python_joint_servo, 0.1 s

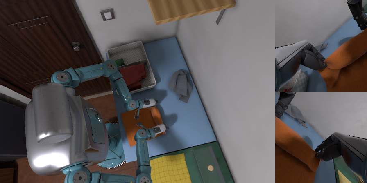R joints 62 29 -104 97 -8 -69 105, 518 -108 859, 37 0 -93, 93 0 37, 0, tips 15 35 125, 26 47 125, 4 52 127. L joints 63 23 -105 94 -5 -73 105, 517 71 862, 36 1 -93, -93 0 -36, 3, tips 14 -32 125, 19 -49 125, 4 -50 125. Torso joints 381. Base. Camera 367 -256 2044, 5 37 -93, 95 -32 -7
right.servo_j([1.078, 0.510, -1.809, 1.693, -0.145, -1.200, 1.833])
right.gripper.move(0.000)
right.move_thumb(0.015, 0.035, 0.125)
right.move_index(0.026, 0.047, 0.125)
right.move_middle(0.004, 0.052, 0.127)
left.servo_j([1.104, 0.393, -1.836, 1.642, -0.093, -1.268, 1.841])
left.gripper.move(0.003)
left.move_thumb(0.014, -0.032, 0.125)
left.move_index(0.019, -0.049, 0.125)
left.move_middle(0.004, -0.050, 0.125)
torso.move(0.381)
base.move(0.000, 0.000, 0.000)

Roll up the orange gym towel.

right.servo_j([1.027, 0.508, -1.835, 1.703, -0.339, -1.272, 1.916])
right.move_thumb(0.017, 0.058, 0.116)
right.move_index(0.019, 0.036, 0.119)
right.move_middle(0.005, 0.043, 0.122)
left.servo_j([1.062, 0.389, -1.875, 1.653, -0.275, -1.344, 1.924])
left.gripper.move(0.000)
left.move_thumb(0.017, -0.057, 0.117)
left.move_index(0.020, -0.035, 0.120)
left.move_middle(0.004, -0.044, 0.122)
